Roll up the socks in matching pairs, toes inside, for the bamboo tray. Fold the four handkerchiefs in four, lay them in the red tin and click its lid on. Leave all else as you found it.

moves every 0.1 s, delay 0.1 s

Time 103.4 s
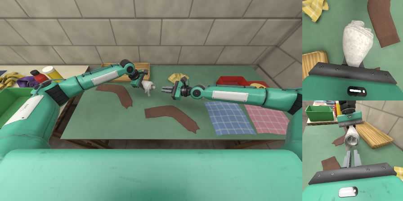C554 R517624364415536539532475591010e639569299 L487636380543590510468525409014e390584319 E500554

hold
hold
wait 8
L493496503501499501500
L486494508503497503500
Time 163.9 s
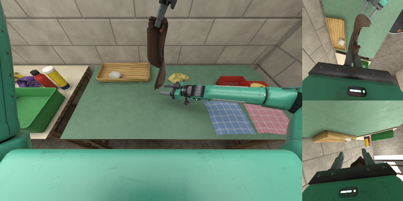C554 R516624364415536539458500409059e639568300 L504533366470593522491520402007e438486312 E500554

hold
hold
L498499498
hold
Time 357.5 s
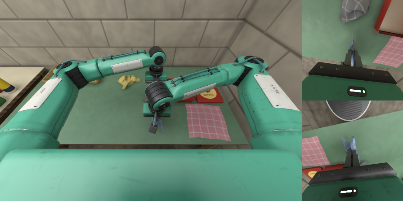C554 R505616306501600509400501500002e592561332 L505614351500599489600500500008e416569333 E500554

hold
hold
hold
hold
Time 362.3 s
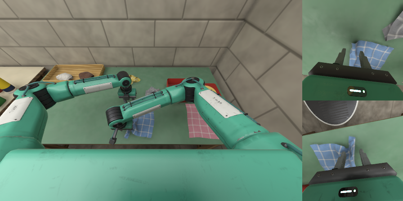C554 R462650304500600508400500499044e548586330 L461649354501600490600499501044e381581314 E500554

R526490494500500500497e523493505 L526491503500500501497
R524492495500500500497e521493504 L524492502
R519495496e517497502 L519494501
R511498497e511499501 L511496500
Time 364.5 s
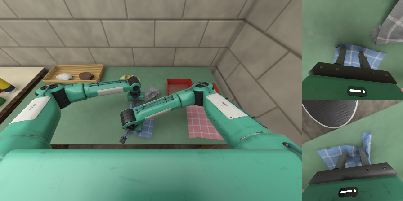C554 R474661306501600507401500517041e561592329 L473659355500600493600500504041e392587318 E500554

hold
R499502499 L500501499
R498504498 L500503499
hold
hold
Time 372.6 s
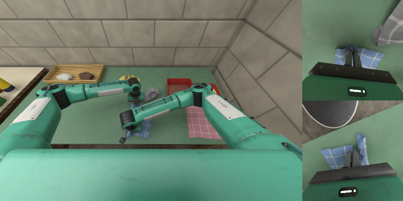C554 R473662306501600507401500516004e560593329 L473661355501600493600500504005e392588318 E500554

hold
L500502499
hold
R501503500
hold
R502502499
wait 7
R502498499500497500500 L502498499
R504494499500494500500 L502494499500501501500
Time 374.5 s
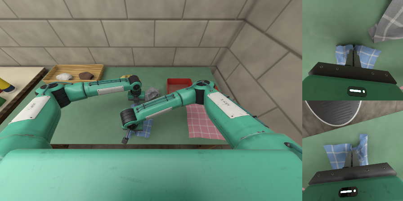C554 R475657305500600507400500504002e562590330 L474656355500600493600500502002e392586319 E500554

R510479498500496500500 L509478500
R514477498 L513477499
R519474497e517484505 L519474499
R523472497e520481505 L524471499
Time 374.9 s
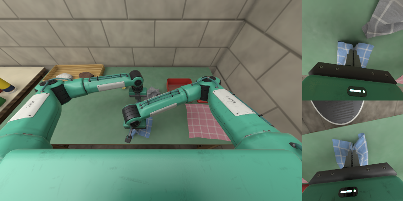C554 R479648305500600507400500499002e566585332 L478647355500600493600500502002e394582321 E500554

R526471497 L527470499
R527471497 L527471500
R526473497 L526473499
R523475497 L524475500
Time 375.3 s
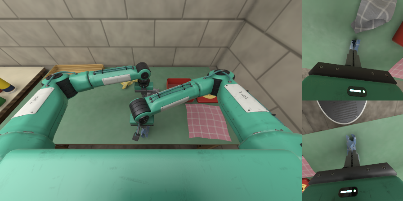C554 R490635304499600507400500499002e575577333 L489634355500600493600500502002e401578326 E500554

R518481497 L518481499
R513485498 L513485499
R507492499 L507492499
hold
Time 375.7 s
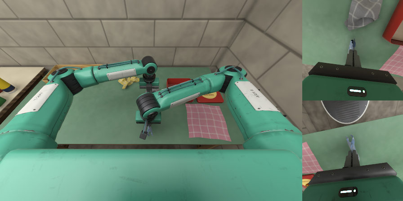C554 R497628304500600507400500499002e583572333 L496627355500600493600500502002e408575330 E500554

hold
hold
hold
hold
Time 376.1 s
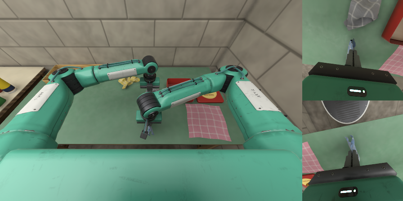C554 R497628304500600507400500499002e584572333 L497627355500600493600500502002e409574330 E500554

hold
hold
hold
hold
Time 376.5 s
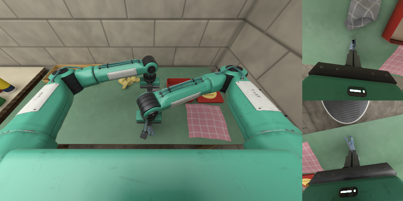C554 R497628304500600507400500499002e584572333 L496627355500600493600500502002e409574330 E500554

hold
hold
hold
hold
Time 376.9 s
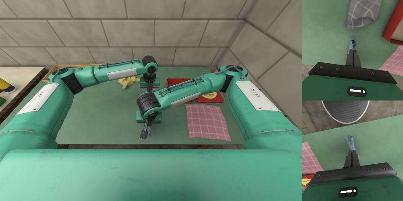C554 R497628304500600507400500499002e584572333 L496627355500600493600500502002e409574330 E500554

hold
hold
R499505498 L499504500e500499500
R497510498 L497509500500501500500
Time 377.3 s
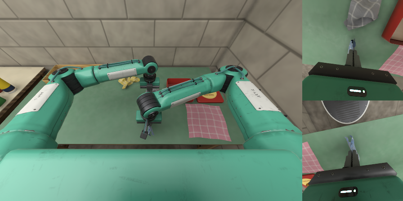C554 R497628304500600507400500499002e584572333 L496627355500600493600500502002e409574330 E500554

R495514498 L495513500
R493515498501500500500 L493515500
R491515498501500499500 L491514500500500498500
R489513499500500497500 L489512500500500497500
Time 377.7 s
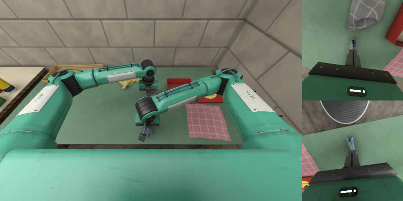C554 R494635303500600507400500499002e581576333 L494633356500600493600500501002e407576329 E500554

R487512499500500495500 L486511499500500496500
R484511499500500494500 L484511499500500494500
R483511499500500494500 L483511499501500493500
R482510499500500493500e469501502 L482511499500500493500
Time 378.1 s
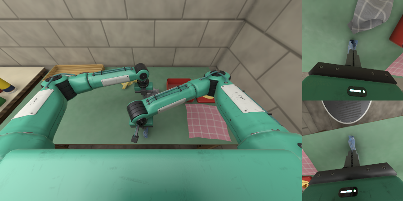C554 R489640303507599507400507499002e572579333 L488638356507599493600493501002e400580325 E500554

R482510499500500493500 L483510499500500493500
R483510500501500493500 L483510499500500493500
R485511499501500494500 L484511499500500493500
R485511499500500494500 L485511499500500494500
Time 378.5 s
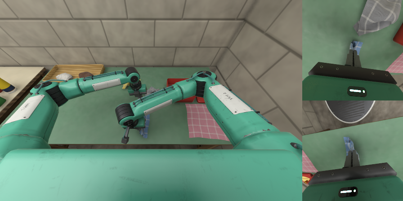C554 R481645303518598508402518500002e559580333 L481643356517598493598483501002e390583319 E500554

R485511499500500494500 L485511499500500494500
R485511499500500494500 L485511499500500494500
R485511499500500494500 L485511499500500494500
R486511499500500494500 L486510499500500494500
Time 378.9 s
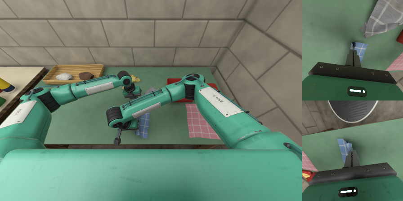C554 R475650303527596507404527500002e548582332 L474648356526596493596474501002e382586312 E500554

R487510499500500495500 L487510500500500494500
R487510499500500495500 L488510499500500494500
R489509500500500495500 L489509499501500495500
R490508500501500496500 L490508499501500496500
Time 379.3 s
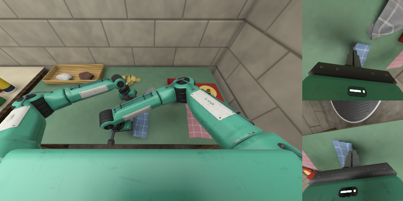C554 R469654303535593507406535500002e538585329 L468653356535594493594465500002e376589306 E500554

R492507499501500496500 L491507499500500496500
R493508499500500496500 L492507499500499496500
R493507499500500496500 L493507499500500496500e494501493
R494506499500500497500 L494506499500500496500
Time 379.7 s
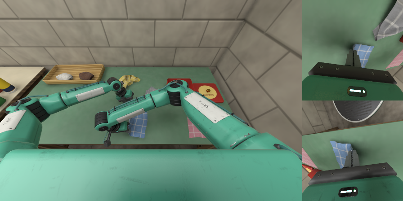C554 R465658303541591507409541500002e531586326 L464656356540591494592460501002e372591301 E500554

R495505499500500498500 L495505499500500497500
R497504499500500498510 L497503499500500498510
R498501499500500499507 L499501499500500499507
hold
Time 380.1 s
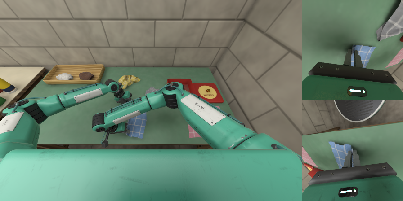C554 R463660303544589507410544500011e526588323 L462659356544590493590456500012e371591299 E500554

hold
R501499499500500500508 L501499499500500500508
hold
hold
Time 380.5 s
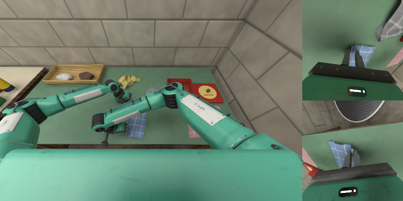C554 R463660303544589507410544500008e526588323 L462659356544590493590456501017e370591299 E500554

R500500499
R500500499500500500508 L501499500500500500508
L500499500
R498501500
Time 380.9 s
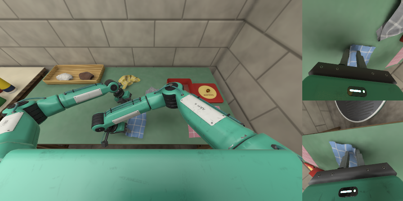C554 R463660303545589507411545500022e525588323 L462659356544590493590456501024e370591299 E500554

R498501500501500501500 L499499499
R498501499501500502505
R497497499 L498495499500500502500
R493494499500500504504 L495491499500500504504
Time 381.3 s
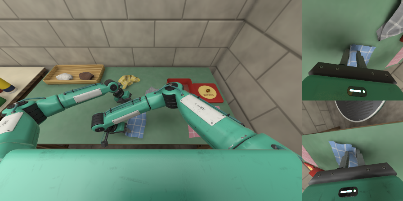C554 R462660303544589507410544500025e525588323 L461659356544590493590456501024e370591299 E500554

R491488499500500506500e501491504 L492486499500500505500
R492483499500500507500 L491483499500500506505
R493483500501500506500 L492484499500500506500
R494487499500500504500 L495487499501500505500
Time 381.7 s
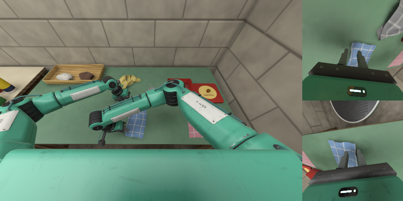C554 R459655303537593507407537500028e526585324 L458653356537593493593463501030e369588300 E500554

R497493499500500502500 L497493500
R499497499500500501503
hold
hold
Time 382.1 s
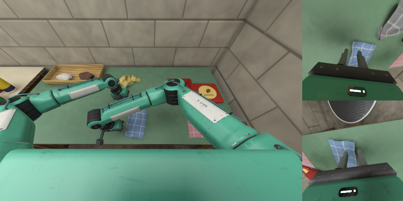C554 R457652303534594507406534500031e526583325 L457651356534594494594466501030e368586300 E500554

hold
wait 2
R505498500500497501500 L501497498499498501503
R510497500500494503503 L500496496498495502504
R514495501499492504500 L500495496498492504500
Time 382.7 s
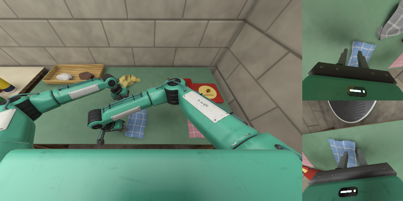C554 R458652303533594508406533497031e527583325 L457651355533594493594467503034e369586300 E500554

R517494501498491504500 L500494496498490504500
R519493501498489505500 L500493495498489505500
R521493501499487505503 L499493495498488505503
R523493501499486506500 L500492494497487506500
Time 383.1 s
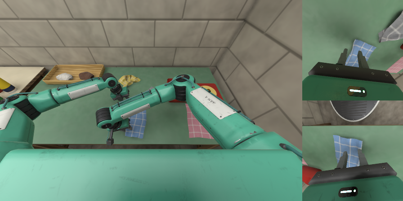C554 R465650304525596510405527482037e536581329 L456649354528596495595473518037e368585300 E500554

R524493502498486506500 L499492494497486506500
R524493502498485506500 L500492493497485506500
R524492502498484506504 L499493493497485507504
R523493502498484507500e538489506 L499493492496485507500
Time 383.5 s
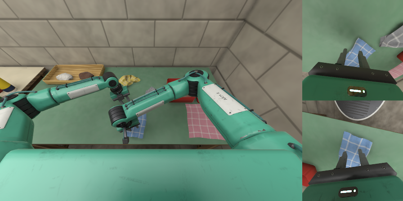C554 R473648305515598512408519464037e550578333 L455646352522597496591481536037e368583301 E500554

R523493502497484507500 L499493492496484507500e503494506
R522494502498484507500 L499494491497484507500
R520495502498485507503 L499494491497485507503
R517496502498485506500 L499496491496486506500
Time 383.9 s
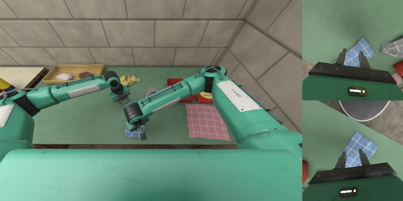C554 R484645307500599510420507441044e567574335 L455643348513599495580493559044e369581303 E500554

R515496503498485506500 L499497491497486505500
R513498505499485504500 L500498490498485503500
R513500507500484502500 L501499489499484501500
R512500509500483500500 L502500488499483500500
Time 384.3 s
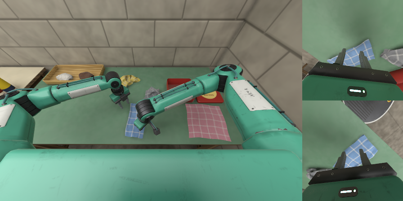C554 R489644309491599507435500424044e580571334 L454642344508599493566500575044e369581303 E500554

R512500512500482500503 L501500486500482500503
R511500515501481501500 L502500484500481500500
R512500516501481501503 L502500483500481499500
R511500517500482500500 L502500484499482499500
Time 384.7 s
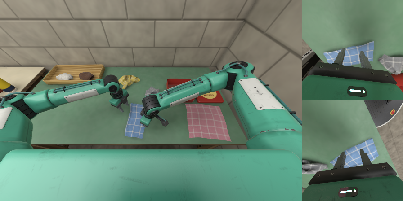C554 R494644315489599505458500409047e588568333 L455643339511599495543500590047e367583300 E500554

R510500518500482500500e512488498 L501500484499482499500
R509501517501483501500e512488498 L502500484500483499500
R508501516501484501500e509491498 L501501485500484500503
R508500515501486500500e508494498 L501500486500485500500
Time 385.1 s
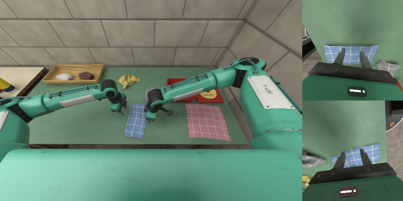C554 R498645321487599502479500402047e593563332 L455643333513599497521500598047e364584296 E500554

R507500513500488500503 L502500489500488500500
R505500509500490500500 L502500490499491500500
R504499507500493501500 L501500493499493500500
R503499503501496500500 L500499496500496500500
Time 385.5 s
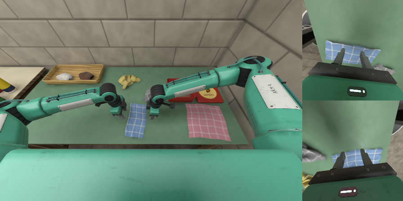C554 R500645328486599500499500400050e596561331 L455643328514599499502501600050e363586294 E500554

hold
R500499499500500500500
R500499499
hold
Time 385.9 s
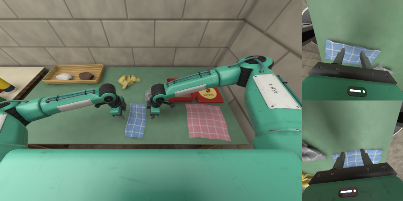C554 R501645328486599500501500400050e597560331 L455643328514599500499501600050e362586293 E500554

hold
hold
R495504498500501500503
R488508497500502499505
R482512497500502499500
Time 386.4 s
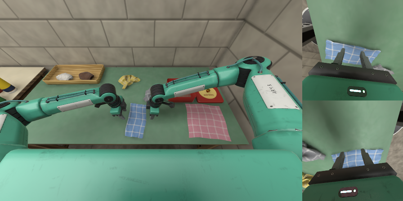C554 R499646328486599500500500400055e596561332 L455643328514599500499501600050e362586293 E500554

R480514497500503499503
R481515496
R483515496501502500500
R487515497
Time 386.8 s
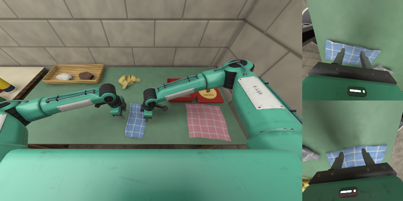C554 R491652327488599500497500400058e587566334 L455643328514599499499501600050e363586293 E500554

R490514497
R492514498500500500500
R493513498
R495510499
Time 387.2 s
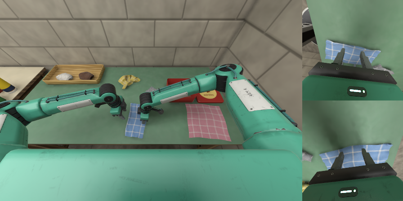C554 R486659326488599501496500400058e581571334 L455643328514599500499501600050e362586293 E500554

R496507498
R498504499
Re498498501
Le500497502
